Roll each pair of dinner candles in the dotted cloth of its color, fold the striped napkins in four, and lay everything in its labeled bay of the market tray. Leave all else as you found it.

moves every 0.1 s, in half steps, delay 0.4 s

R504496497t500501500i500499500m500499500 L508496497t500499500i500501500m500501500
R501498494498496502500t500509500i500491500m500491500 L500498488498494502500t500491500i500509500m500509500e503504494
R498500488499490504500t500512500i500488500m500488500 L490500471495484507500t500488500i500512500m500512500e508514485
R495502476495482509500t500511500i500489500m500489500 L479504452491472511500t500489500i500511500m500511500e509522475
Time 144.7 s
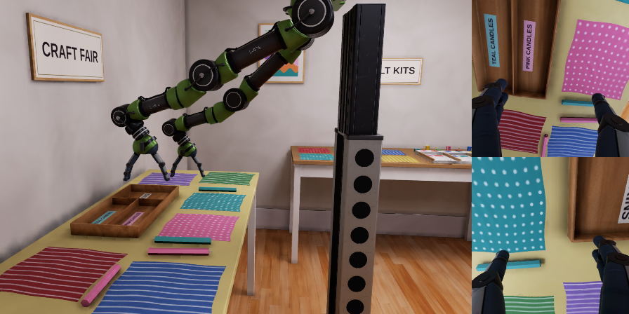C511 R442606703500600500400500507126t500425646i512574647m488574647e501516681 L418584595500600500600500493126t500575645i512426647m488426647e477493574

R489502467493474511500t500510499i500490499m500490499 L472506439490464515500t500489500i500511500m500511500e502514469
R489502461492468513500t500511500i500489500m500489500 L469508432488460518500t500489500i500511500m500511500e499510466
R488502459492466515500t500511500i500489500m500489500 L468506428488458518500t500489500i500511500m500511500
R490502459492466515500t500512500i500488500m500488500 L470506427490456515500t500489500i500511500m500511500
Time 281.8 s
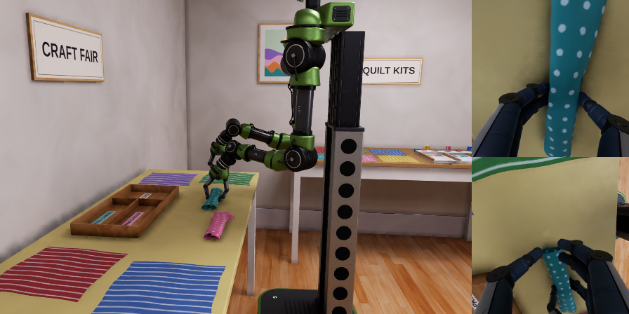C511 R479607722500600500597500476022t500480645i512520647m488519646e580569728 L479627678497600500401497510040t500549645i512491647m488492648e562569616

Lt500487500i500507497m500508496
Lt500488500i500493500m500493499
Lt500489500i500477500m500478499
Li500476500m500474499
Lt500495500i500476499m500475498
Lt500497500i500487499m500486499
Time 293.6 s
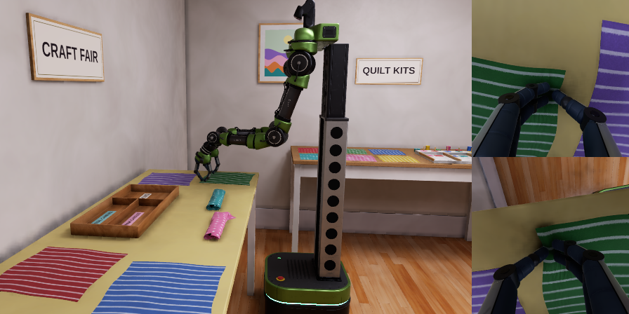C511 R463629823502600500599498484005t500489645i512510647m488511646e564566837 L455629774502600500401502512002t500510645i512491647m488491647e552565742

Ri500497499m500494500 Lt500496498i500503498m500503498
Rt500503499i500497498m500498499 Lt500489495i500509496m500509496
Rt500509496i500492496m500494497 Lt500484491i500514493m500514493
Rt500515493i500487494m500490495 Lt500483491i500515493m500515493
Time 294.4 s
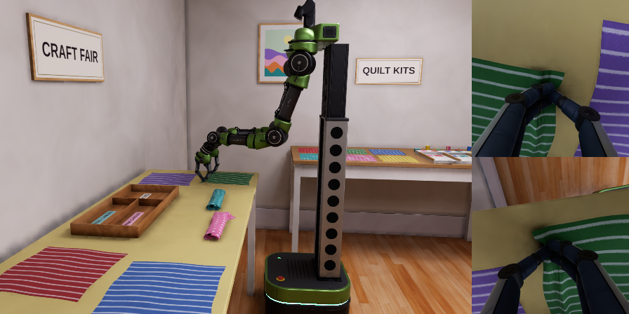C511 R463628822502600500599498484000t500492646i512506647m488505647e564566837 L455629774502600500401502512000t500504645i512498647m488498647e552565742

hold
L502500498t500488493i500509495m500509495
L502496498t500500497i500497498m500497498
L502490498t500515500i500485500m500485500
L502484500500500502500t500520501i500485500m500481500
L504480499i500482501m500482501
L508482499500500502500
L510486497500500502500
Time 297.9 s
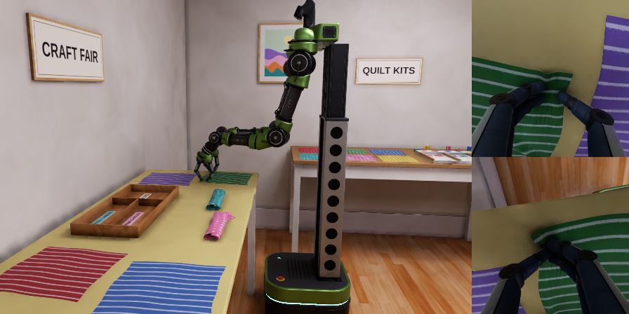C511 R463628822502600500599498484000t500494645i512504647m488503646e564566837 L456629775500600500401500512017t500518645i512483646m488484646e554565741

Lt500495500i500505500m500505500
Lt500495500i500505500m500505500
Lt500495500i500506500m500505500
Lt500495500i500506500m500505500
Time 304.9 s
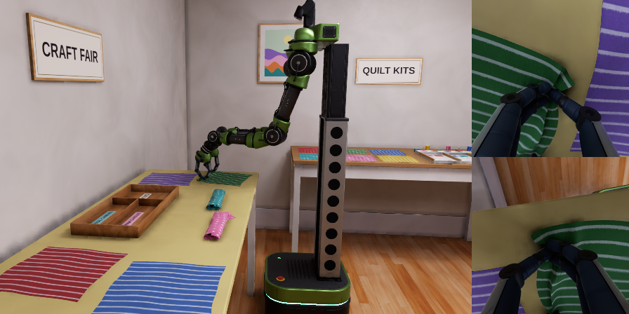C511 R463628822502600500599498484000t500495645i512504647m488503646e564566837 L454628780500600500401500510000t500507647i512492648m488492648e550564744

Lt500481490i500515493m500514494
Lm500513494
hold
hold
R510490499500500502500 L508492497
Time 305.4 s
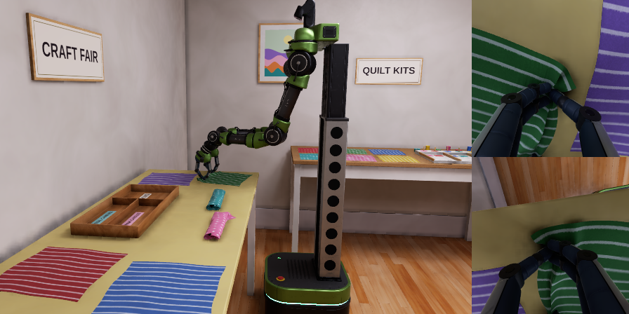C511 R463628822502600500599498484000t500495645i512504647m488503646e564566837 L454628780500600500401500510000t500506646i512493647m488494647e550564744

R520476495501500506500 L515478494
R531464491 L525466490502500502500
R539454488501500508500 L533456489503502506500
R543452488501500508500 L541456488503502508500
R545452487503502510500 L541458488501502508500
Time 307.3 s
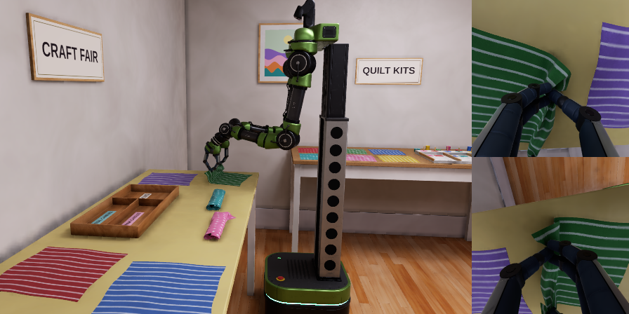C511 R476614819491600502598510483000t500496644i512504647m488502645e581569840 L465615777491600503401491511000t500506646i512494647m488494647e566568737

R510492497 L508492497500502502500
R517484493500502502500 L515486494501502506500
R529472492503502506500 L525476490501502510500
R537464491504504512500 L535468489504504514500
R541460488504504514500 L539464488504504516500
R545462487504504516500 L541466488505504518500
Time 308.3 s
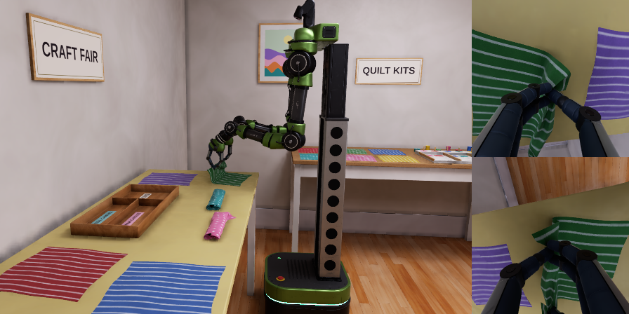C511 R481608817485599504597515481000t500496644i512504647m488502645e587569841 L470610775484599505402483513000t500506646i512494647m488494647e574569734

R543502488502504514500t500508496i500494497m500494497 L539502488504504516500
R543512488502504514500 L539512488504504516500
R543524488502504512500t500507497i500495497m500495498 L539520488502504514500
R543532488501504510500t500503499i500497499m500498499 L539528488502504512500
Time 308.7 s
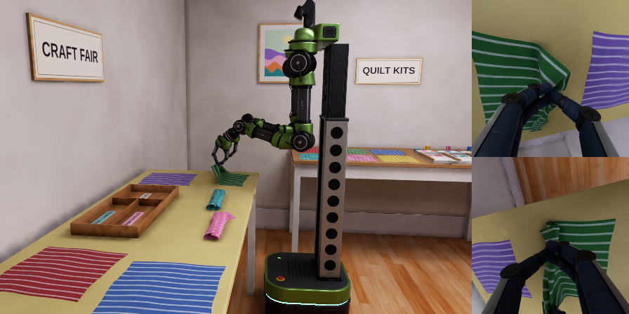C511 R488603815477597507595524479000t500497644i512502646m488502646e594569845 L476606773474596508405473515000t500506646i512494647m488494647e585569729

R543538488501504508500t500499500i500500499m500501500 L539534488501504510500
R543542488501504508500i500500499 L537538489501504510500
R543546488501504506500 L537540489501504508500
R541546488t500501500m500499500 L537542489501504504500
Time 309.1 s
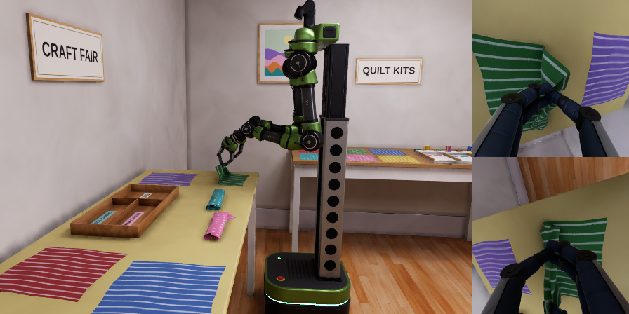C511 R495604813469595509592532477000t500497644i512503646m488503646e601568850 L482607771466593511408464517000t500506646i512494647m488494647e595568724

R541548488500502502500i500498500 L537542489500504502500
R541548488 L537542489
R541548488498502500500t500502499 L537542489
R541546488t500501499 L537540489498502500500
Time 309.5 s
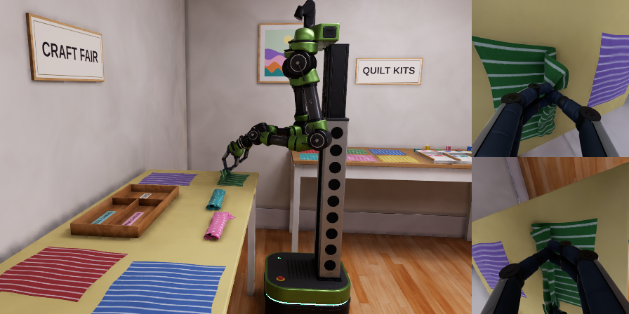C511 R502612811465593510590537475000t500495644i512504646m488504646e604567856 L488613769460591513411459518000t500506646i512494647m488494647e603566719

R537540489i500499499 L533534489
R533532491 L529528490
R525520492t500502499i500498499m500498499 L521518493
R518512495 L516510496
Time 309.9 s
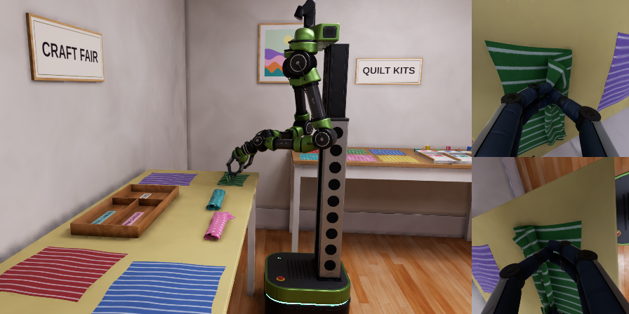C511 R509620809464593511589538474000t500495645i512504647m488504646e605566860 L495621767460591513411458520000t500506646i512494647m488494647e608564716

hold
R504502499t500502500 L504502499
R502500500500502500500
hold
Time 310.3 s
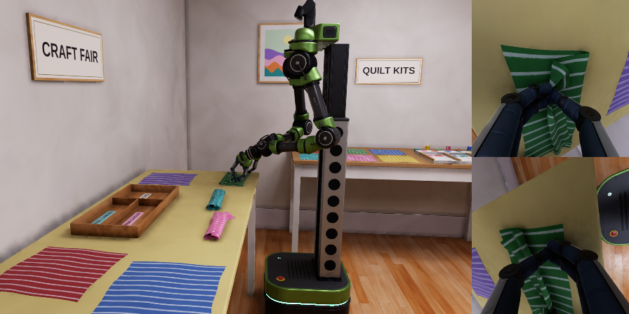C511 R516626807464593510589538474000t500495644i512504646m488504646e604565863 L500626765460591513412458521000t500506646i512494647m488494647e611562714

hold
Rt500501500m500499500
hold
Ri500499500
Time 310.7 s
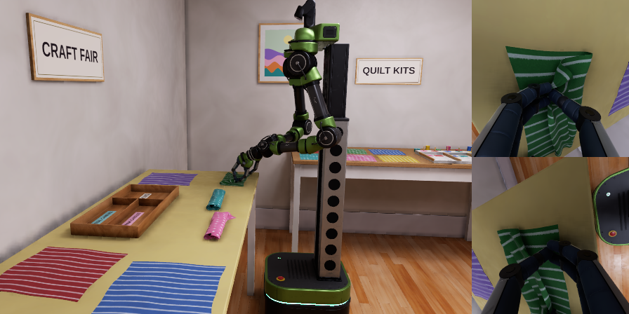C511 R516627807464593510589538473000t500496645i512504646m488504646e604566863 L501627765460591513412458521000t500506646i512494647m488494647e611562713

hold
hold
Rt500500499
hold
hold
Rt500502500i500498499
Rm500498499
hold
Ri500499499m500499499
Rt500501500
Rm500499500
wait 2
Ri500499500
R500496500500498498500t500499500i500501500m500500499
R496486503497496494500t500492500i500507500m500507500
R490472503492494489500t500484500i500515500m500515500
R482458505489492481500t500482500i500517500m500518500
R473454506489490477500
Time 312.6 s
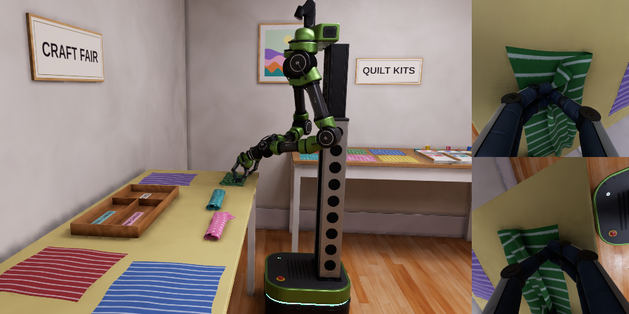C511 R516627806464593511589538473000t500495645i512504647m488504647e604566863 L501627765460591513412458521000t500506646i512494647m488494647e611562714

R459462508490488473500
R447476510494488473500
R439488511496488472500
R437496511498488472500i500501500
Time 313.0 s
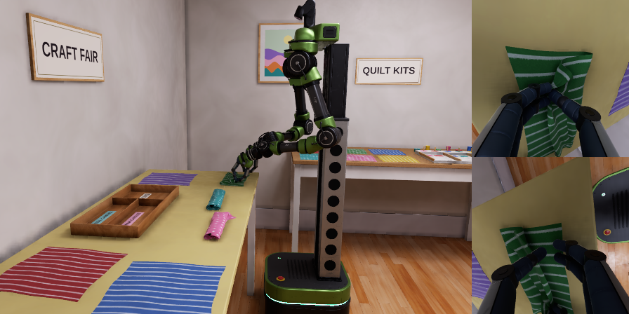C511 R515623807470595506592531474016t500483646i512516647m488515647e606565862 L501627765460591513412458521000t500506646i512494647m488494647e611562714

R437498511500488472500
R439500513500488474500
R443498512499488478500
R453498511499490482500
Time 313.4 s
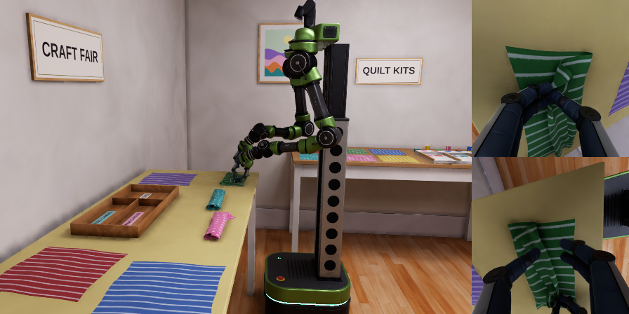C511 R506618808488599500597512481029t500476645i512522647m488523646e601568850 L501627765460591513412458521000t500506646i512494647m488494647e611562713

R469498507500494486500
R482500503501496492500
R492500501
hold
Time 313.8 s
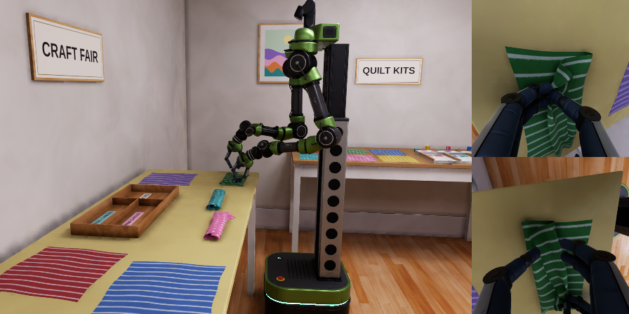C511 R497618810502600499599498487030t500476645i512523647m488523646e592569844 L500627765460591513412458521000t500506646i512494647m488494647e611562713

hold
hold
R502502498t500505500i500495500m500495500
R501506496500502502500
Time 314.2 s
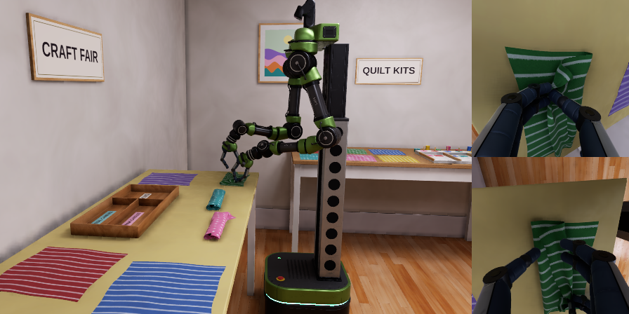C511 R492618811509600500599491490030t500476645i512523647m488523646e585569841 L500627765460591513412458521000t500506646i512494647m488494647e611562713

R501510490501504504500t500505500i500495500
R502512486499504508500t500505500i500495500m500495500
R502514486501504508500t500505500i500495500m500495500
R502516484499504510500t500505500i500495500
R500516486501506508500t500505500i500495500m500495500
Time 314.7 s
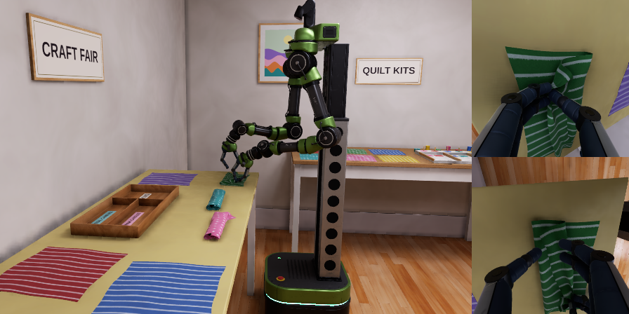C511 R492619811508600500599492490024t500479645i512520647m488520646e585569841 L500627765460591513412458521000t500506646i512494647m488494647e611562714

R500518486501506508500t500505500i500495500m500495500
R501520490t500505500i500495500m500495500
R501522492t500505500i500494500m500495500
R501520496t500505500i500494500m500495500
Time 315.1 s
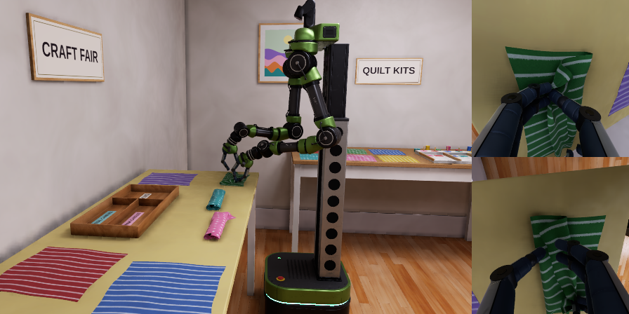C511 R492622808503600500599497487012t500485645i512514647m488514646e586569841 L500627765460591513412458521000t500506646i512494647m488494647e611562714

R504518497t500504500i500495500m500495500
R502512498t500502499i500498499m500498499
R502508500t500507497i500494498m500495498
R502504500t500513494i500490495m500491496
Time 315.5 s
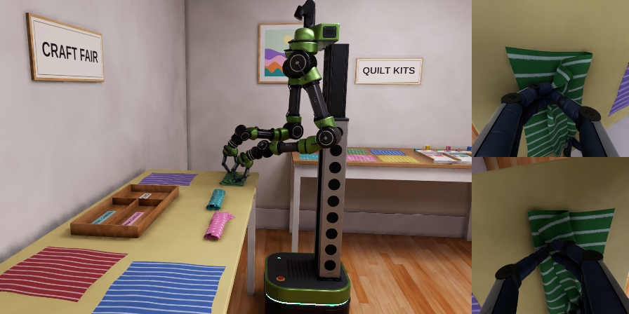C511 R491625806500600500599500485002t500491645i512509647m488510647e586569841 L500627765460591513412458521000t500506646i512494647m488494647e611562714

Rt500515492i500488494m500488495
hold
Ri500489495
hold
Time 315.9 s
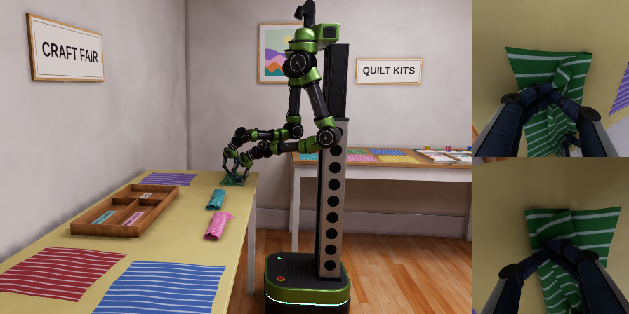C511 R491628806500600500599500485000t500495645i512505646m488505646e586569841 L500627765460591513412458521000t500506646i512494647m488494647e611562714

hold
R504498499
R508498499
R514500498
R518500499
R520500499
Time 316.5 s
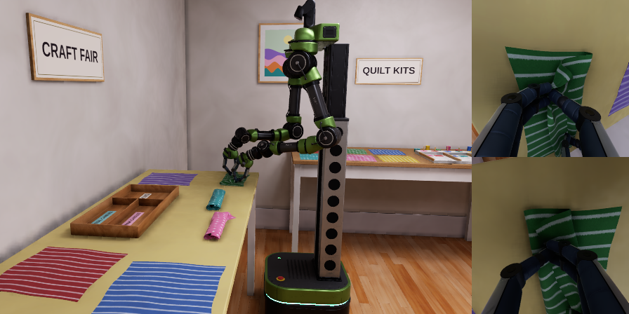C511 R492628806500600500599500485000t500498643i512503646m488503645e586569841 L500627765460591513412458521000t500506646i512494647m488494647e611562714

R520498499
R520498497
R520498497
R520500497
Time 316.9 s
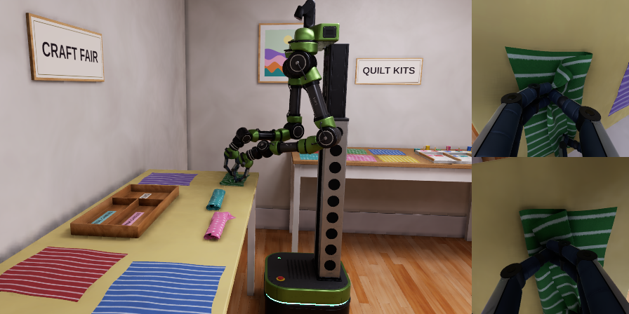C511 R494628805500600500599500485000t500498643i512503646m488503645e588569842 L500627765460591513412458521000t500506646i512494647m488494647e611562714

R518500497
R512500498
R508498499
hold
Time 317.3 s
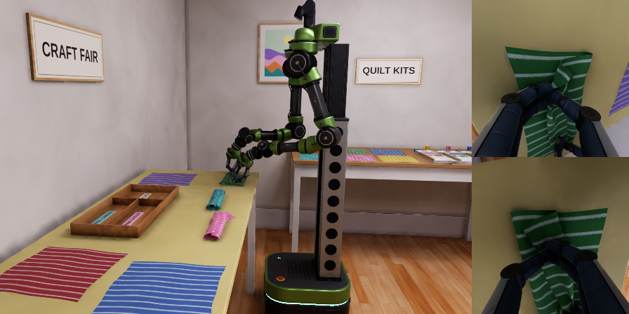C511 R497628805500600500599500485000t500498643i512503646m488503645e590569843 L500627765460591513412458521000t500506646i512494647m488494647e611562714

hold
R502500502
hold
hold
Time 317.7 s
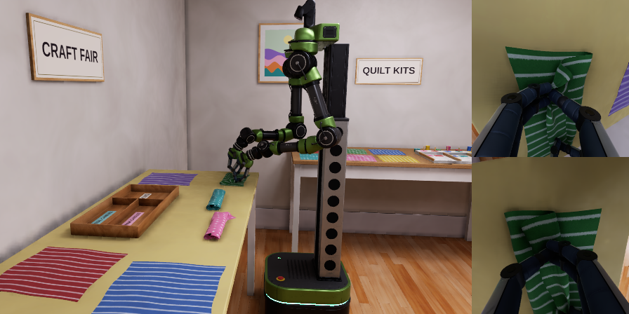C511 R499628804500600500599500485000t500498643i512503646m488503645e591569844 L500627765460591513412458521000t500506646i512494647m488494647e611562714

hold
R498494500
R494490501
R488486502
R484486504
R479492505
R477500505
R482510503t500506497i500494497m500495498
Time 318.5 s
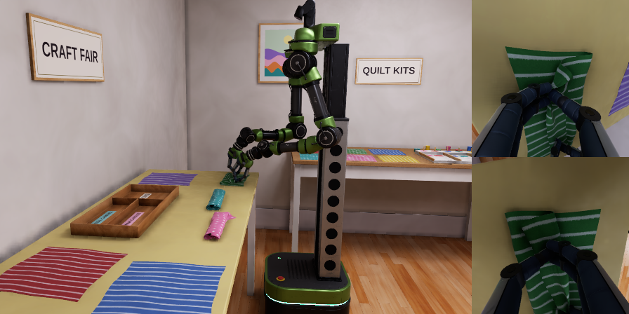C511 R499627805500600500599500485000t500498643i512503646m488503645e591569844 L500627765460591513412458521000t500506646i512494647m488494647e611562714

R490514501t500499500i500499500m500501500
R496514501i500501500
R500510500i500500499
Rt500503499i500497499m500498499
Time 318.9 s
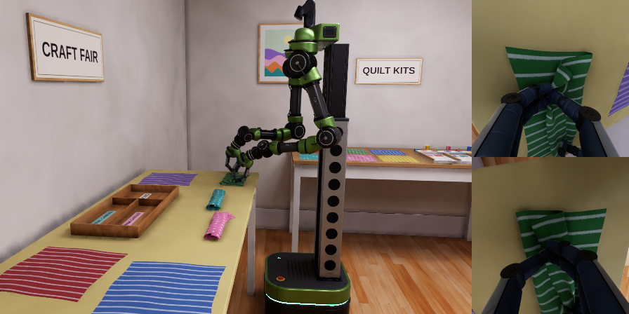C511 R494626805500600500599500485000t500498643i512503646m488503645e588569842 L500627765460591513412458521000t500506646i512494647m488494647e611562714

Rt500509496i500492497m500493497
Rt500514493i500488495m500489495
hold
Rt500512494
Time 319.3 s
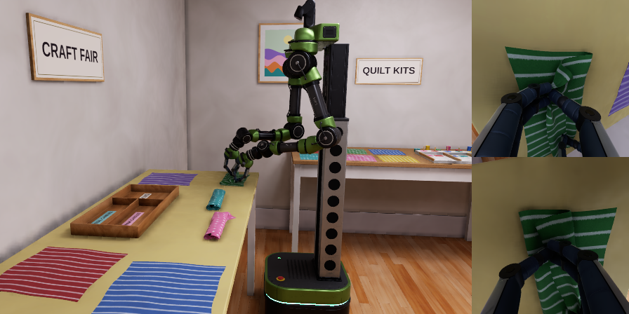C511 R493628805500600500599500485000t500496644i512504646m488505646e588569842 L500627765460591513412458521000t500506646i512494647m488494647e611562714

hold
R504500499
R510500499
R516500498
R520498499i500490495
R522498499
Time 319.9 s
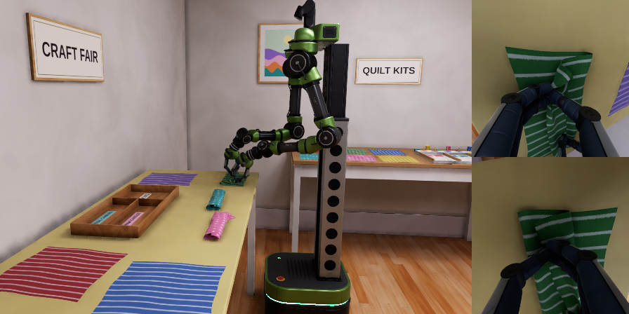C511 R494629805500600500599500485000t500498643i512503646m488503645e588569842 L500627765460591513412458521000t500506646i512494647m488494647e611562714

R524498497
R524500497
R524500497
R522500497
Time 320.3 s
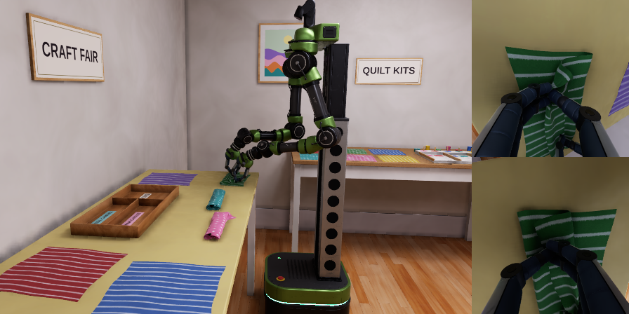C511 R495629805500600500599500485000t500498643i512502646m488503645e589569843 L500627765460591513412458521000t500506646i512494647m488494647e611562714

R520500497
R514500498
R510500499
hold
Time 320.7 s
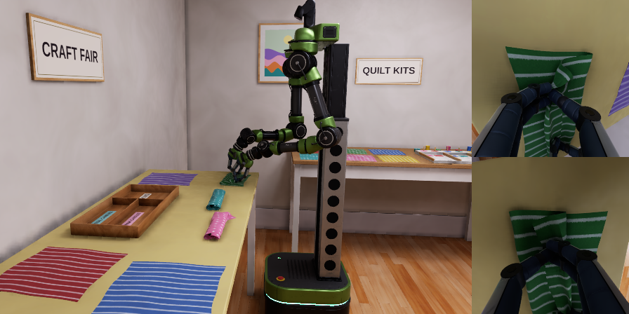C511 R500629805500600500599500485000t500498643i512502646m488503645e592569845 L500627765460591513412458521000t500506646i512494647m488494647e611562714

hold
hold
R500494502t500511494m500491496
R498490502500502498500t500505497i500495497m500496498
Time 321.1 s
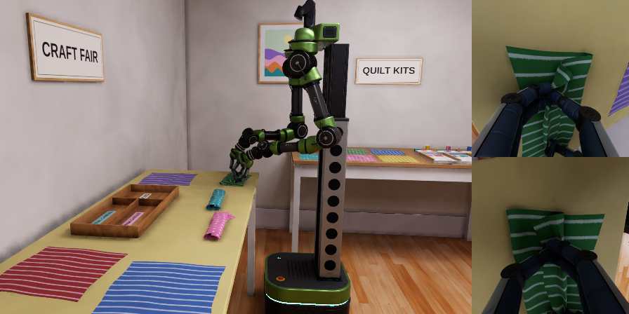C511 R502629804500600500599500485000t500498643i512502646m488503645e593569845 L500627765460591513412458521000t500506646i512494647m488494647e611562714

R492486503499504496500t500494500i500505499m500504500
R488484504499504496500t500487502i500511501m500510501
R484488502499504494500t500487502i500511501m500510501
R484494504499504494500
R486498502t500496501m500504501
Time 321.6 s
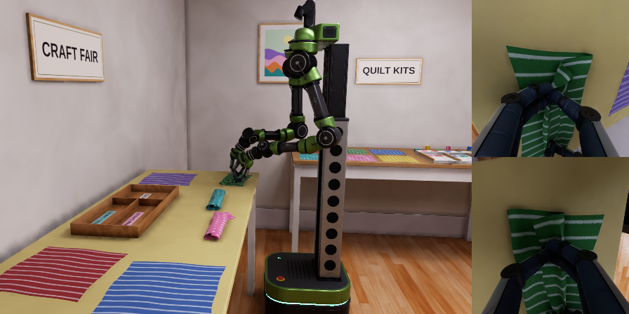C511 R502628804501600500599499485000t500498643i512503646m488503645e593569845 L500627765460591513412458521000t500506646i512494647m488494647e611562714

R490498501499502496500
hold
hold
hold
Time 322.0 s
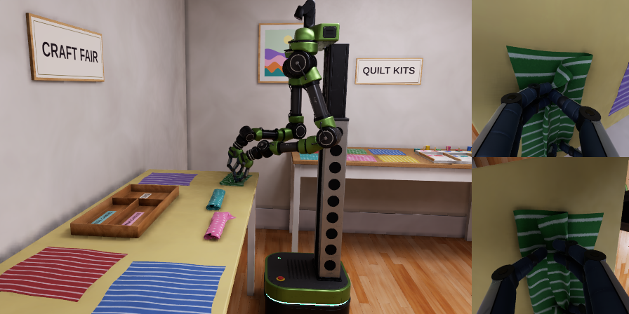C511 R499626805504600499598496482011t500485645i512513646m488513646e590569843 L500627765460591513412458521000t500506646i512494647m488494647e611562714

R500506502
R500512502
R502514500
R502512500
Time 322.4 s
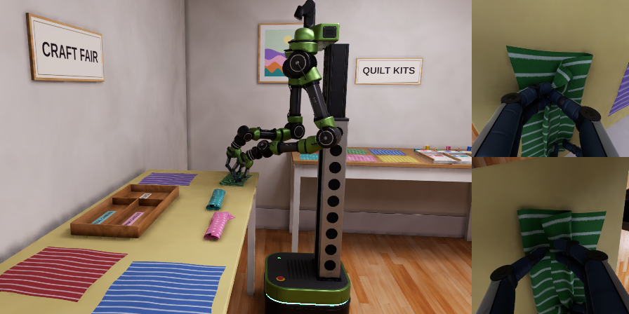C511 R498626805506600499598494481013t500484646i512514646m488514647e589569842 L500627765460591513412458521000t500506646i512494647m488494647e611562714

R502508500
hold
hold
R504502499500500502500t500495500i500504500m500504500
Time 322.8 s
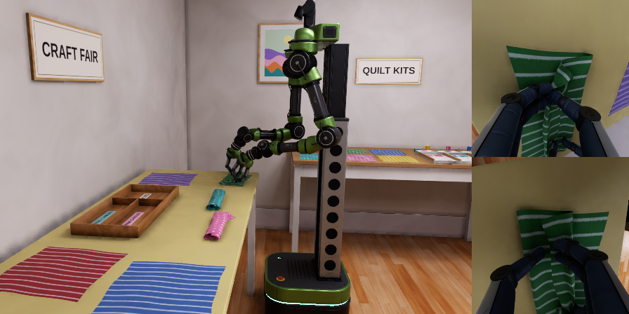C511 R498628805506600499598494481013t500484646i512514646m488514647e589569842 L500627765460591513412458521000t500506646i512494647m488494647e611562714

R508502499t500485500i500513500m500513500
R510502499500500502500t500474499i500520500m500521500
R510502501500500502500t500466498i500523500m500525500
R510502501t500470498m500517500
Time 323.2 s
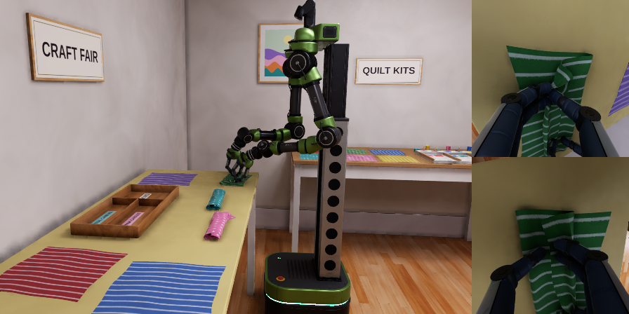C511 R498628805505600499598495481013t500485645i512515646m488515647e589569842 L500627765460591513412458521000t500506646i512494647m488494647e611562714

R510502501t500478498
R510500499
R510498499500500502500t500497500
R510498499t500508502i500495500m500496500
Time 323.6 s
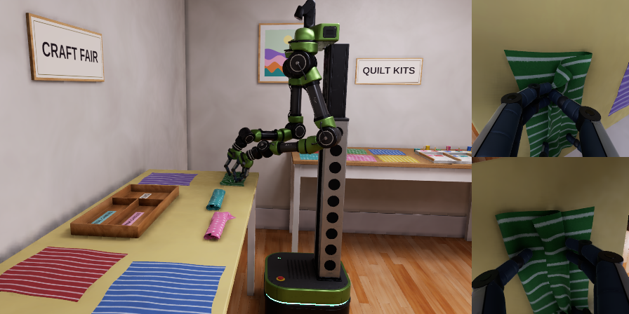C511 R499629805504600500598496481060t500458644i512535647m488535647e590569843 L500627765460591513412458521000t500506646i512494647m488494647e611562714

R510498499t500519502i500490499m500491499
R510500499t500525500i500486498m500486498
R510500499t500522499i500487498m500487498
R510502499t500500501i500509501m500508501
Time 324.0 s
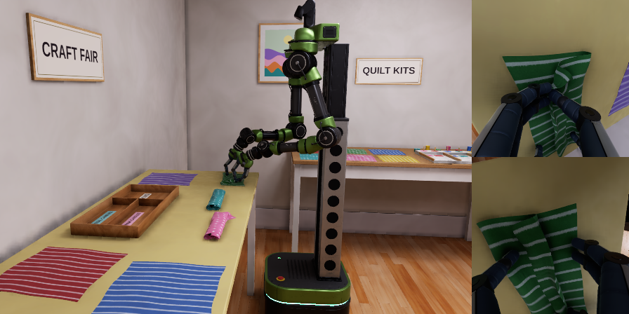C511 R501629804503600500598497481078t500445643i512540646m488540647e591569844 L500627765460591513412458521000t500506646i512494647m488494647e611562714

R510500499t500492502
R510500501500500502500t500488502
R510502501t500491501
R508502499t500493500
